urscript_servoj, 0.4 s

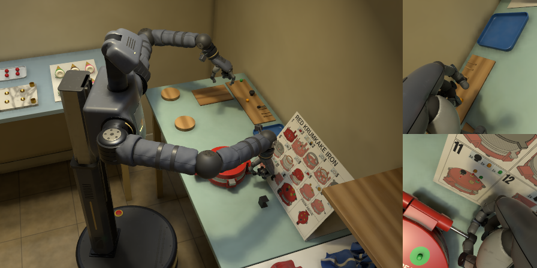R joints 92 16 -105 64 98 -73 34, 588 -64 48, -54 -8 -84, 81 22 -55, 3, tips 19 33 106, 19 58 108, 6 45 63, -10 43 56, -22 42 51. L joints 124 94 -112 120 83 -66 18, 452 402 184, 0 0 -100, -98 18 0, 42, tips 15 -7 118, 15 -86 120, 7 -43 74, -10 -40 66, -21 -39 59. Torso joints 683. Base. Camera 373 -1249 1295, 0 75 -66, 100 4 4
servoj([1.6050, 0.2764, -1.8294, 1.1231, 1.7191, -1.2740, 0.5928]) # right
rq_move(246) # right
set_thumb([0.019, 0.033, 0.106]) # right
set_index([0.019, 0.058, 0.108]) # right
set_middle([0.006, 0.045, 0.063]) # right
set_ring([-0.010, 0.043, 0.056]) # right
set_little([-0.022, 0.042, 0.051]) # right
servoj([2.1665, 1.6362, -1.9548, 2.0934, 1.4534, -1.1507, 0.3111]) # left
rq_move(143) # left
set_thumb([0.015, -0.007, 0.118]) # left
set_index([0.015, -0.086, 0.120]) # left
set_middle([0.007, -0.043, 0.074]) # left
set_ring([-0.010, -0.040, 0.066]) # left
set_little([-0.021, -0.039, 0.059]) # left
set_torso([0.683])
set_base([0.000, 0.000, 0.0000])

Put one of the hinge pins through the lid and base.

servoj([1.6191, 0.2570, -1.8540, 1.1286, 1.7384, -1.2598, 0.6213]) # right
rq_move(255) # right
set_thumb([0.019, 0.048, 0.099]) # right
set_index([0.021, 0.042, 0.098]) # right
set_middle([0.007, 0.045, 0.063]) # right
set_ring([-0.010, 0.042, 0.057]) # right
set_little([-0.021, 0.042, 0.051]) # right
servoj([2.1670, 1.6356, -1.9543, 2.0936, 1.4537, -1.1516, 0.3118]) # left
set_ring([-0.010, -0.040, 0.065]) # left
